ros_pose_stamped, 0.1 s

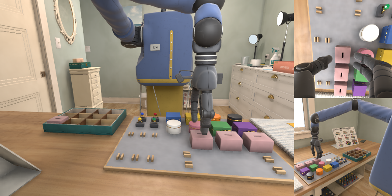R 754 158 853, 0 1 -100, -100 -2 0, 62, tips 0 -43 176, 15 42 178, -15 42 178. Base. Camera 1246 64 1059, -95 -16 -26, -15 99 -2
pose: {position: {x: 0.7542, y: 0.1584, z: 0.8529}, orientation: {x: -0.715, y: 0.699, z: 0.004, w: 0.001}}
gripper: {position: 0.0623}
thumb: {thumb_x: 0.0000, thumb_y: -0.0431, thumb_z: 0.1764}
index: {index_x: 0.0152, index_y: 0.0416, index_z: 0.1777}
middle: {middle_x: -0.0152, middle_y: 0.0419, middle_z: 0.1778}
base: {forward: 0.0000, left: 0.0000, turn_left: 0.000}

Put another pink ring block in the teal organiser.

pose: {position: {x: 0.7539, y: 0.1604, z: 0.8529}, orientation: {x: -0.715, y: 0.699, z: 0.003, w: 0.002}}
gripper: {position: 0.0628}
thumb: {thumb_x: 0.0000, thumb_y: -0.0430, thumb_z: 0.1764}
index: {index_x: 0.0152, index_y: 0.0417, index_z: 0.1778}
middle: {middle_x: -0.0152, middle_y: 0.0419, middle_z: 0.1779}
